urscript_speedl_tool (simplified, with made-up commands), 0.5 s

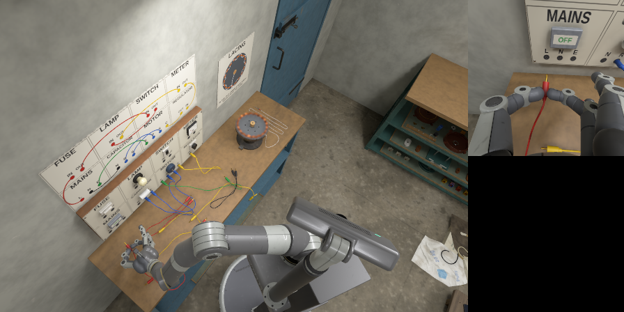R -364 1424 383, -71 47 52, 59 0 80, 4, tips 0 -16 160, 30 94 177, 0 12 161, -30 94 176. Base. Camera 2381, 6 85 53, 100 -7 0

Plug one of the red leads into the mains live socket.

speedl(in_tool([0.017, -0.002, 0.101, -0.05, -0.06, 0.01]), a=5)
rq_move(255)
set_thumb([0.000, 0.000, 0.000])
set_index([0.000, 0.000, 0.000])
set_middle([0.000, 0.000, 0.000])
set_ring([0.000, 0.000, 0.000])
set_base([0.000, 0.000, 0.000])
